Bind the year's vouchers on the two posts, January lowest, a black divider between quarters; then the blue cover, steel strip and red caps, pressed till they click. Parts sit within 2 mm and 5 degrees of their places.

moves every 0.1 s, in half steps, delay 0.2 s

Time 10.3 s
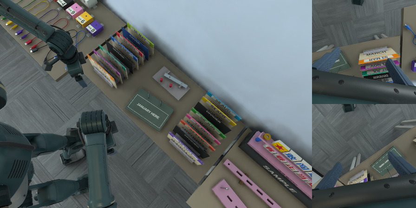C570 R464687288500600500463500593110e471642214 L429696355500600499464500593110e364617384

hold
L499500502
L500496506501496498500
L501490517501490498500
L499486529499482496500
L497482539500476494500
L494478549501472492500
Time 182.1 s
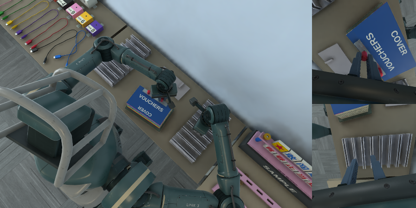C570 R553715306492600504556501583031e566682232 L516732341500600499401500490015e454687381

L500518500
L502518501
L502526501
L500530500
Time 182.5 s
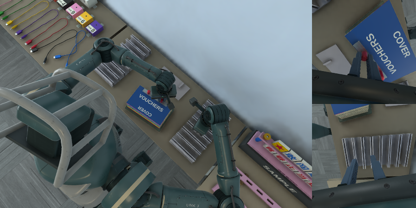C570 R553715306492600504556501583031e566682232 L516735341500600499401500490015e453689381

L501532503
R502502501500500500500 L501532503
L501532503
R503500503 L501530503502500501500
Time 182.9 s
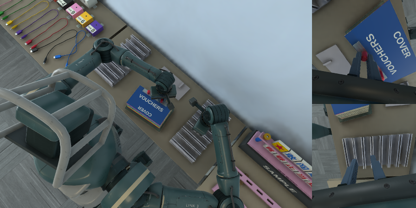C570 R553715306492600504556501583031e566682232 L516735341500600499400500490015e453689381

hold
hold
L501522503
L501514503
L501508503
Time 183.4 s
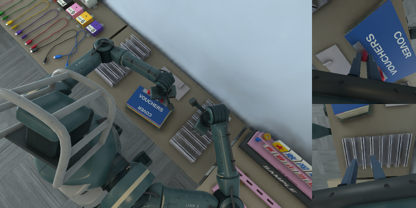C570 R553715306492600504557501582031e566682232 L516736341500600500400500490015e453690381

L502502501500500500510
L502500501
hold
hold
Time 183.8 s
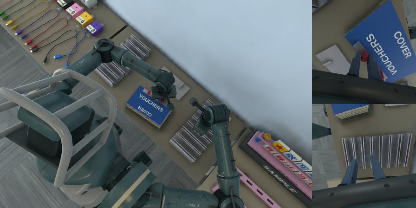C570 R553715306492600504556501583031e566682232 L517736341500600500400500490021e453690381

L500498500
L500488500
L497474501500500500516
L491464508
L482462517
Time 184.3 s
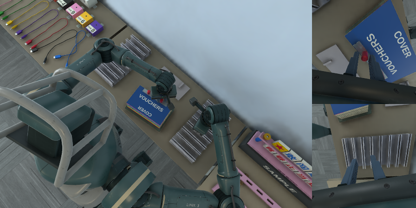C570 R553715306492600504556501583031e566682232 L517735341500600500400500490024e453689381

L465470535
L449480552e445486538
L437484563e425466549
L429484567e418468544
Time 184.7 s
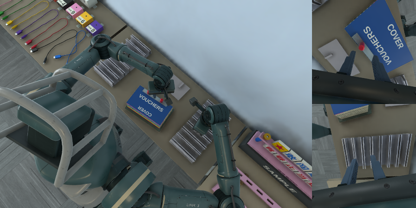C570 R553715306492600504556501583031e566682232 L512727345500600500400500490040e450686385

L429484567e416480537
Re500500500 L428486569499500502500
L428484569
L428482569
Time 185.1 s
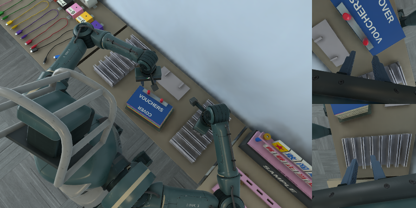C570 R553715306492600504556501583031e566682232 L498724359501600500400501490040e432680394

L428486569
L430484569
L429484567
L428484569
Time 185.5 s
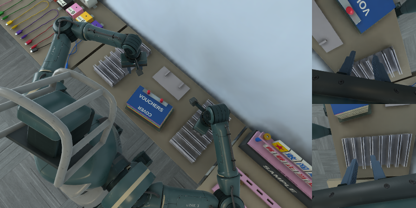C570 R553715306492600504556501583031e566682232 L482720374500600500400500490040e412679398

L432484566
L438484559
L454490544
L471494528
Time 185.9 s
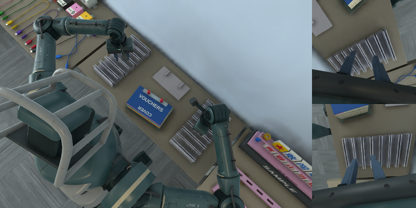C570 R553715306492600504556501583031e566682232 L467716389500600500400500490040e394677397

L487498513
hold
L500500500
hold
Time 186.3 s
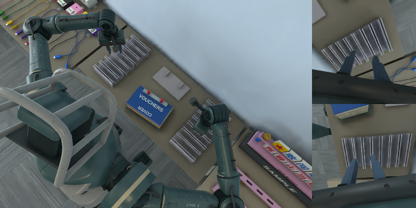C570 R553715306492600504557501582031e566682232 L460715396500600500400500490040e386677396

L502500501
hold
hold
hold
hold
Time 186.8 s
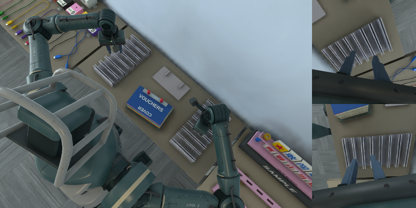C570 R553715306492600504556501583031e566682232 L460715396500600500400500490040e387677396

hold
hold
hold
hold
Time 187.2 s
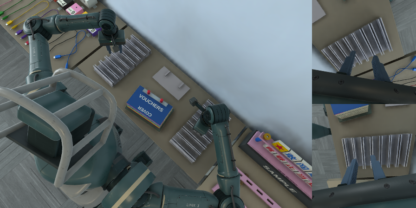C570 R553715306492600504556501583031e566682232 L460715396500600500400500490040e387677396

hold
hold
hold
hold
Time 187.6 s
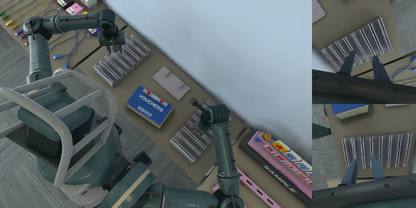C570 R553715306492600504556501583031e566682232 L460715396500600500400500490040e387677396

done
